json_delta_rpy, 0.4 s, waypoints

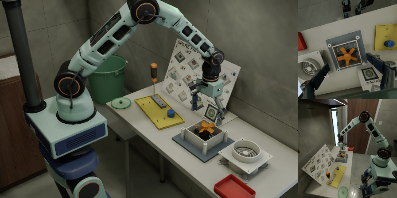R 505 -223 138, 0 0 -100, -1 100 0, 130. Base. Camera -381 -992 955, 51 67 -54, 80 -61 0

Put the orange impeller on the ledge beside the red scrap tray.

{"arm": {"position": {"x": 0.4, "y": 0.8, "z": -1.9}, "rotation": {"roll": 0.2, "pitch": 0.0, "yaw": 0.1}}, "base": {"forward": -0.2, "left": 0.1, "turn_left": 0.0}}
